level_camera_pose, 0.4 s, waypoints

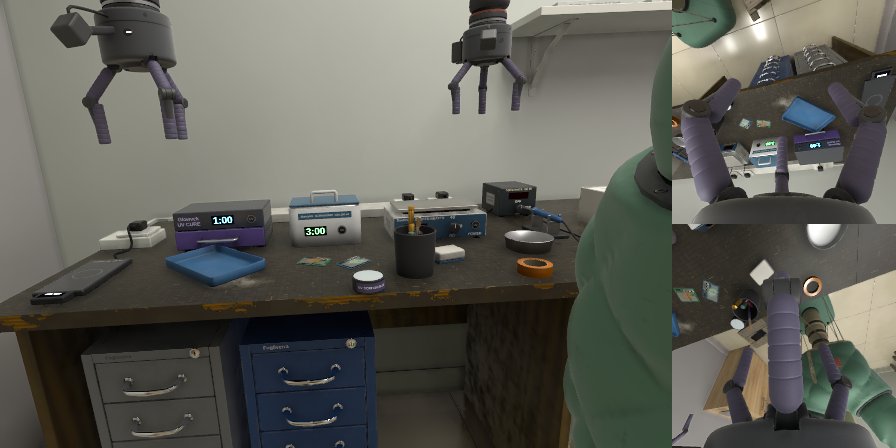R 281 -22 744, 0 100 0, 97 0 22, 102. L -235 -1 500, 2 100 0, -97 2 -25, 100. Camera 272, -1 23 97, 100 5 0
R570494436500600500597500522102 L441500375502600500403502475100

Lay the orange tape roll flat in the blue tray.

R595494442500600500597500522102 L467505382512599497410510458093
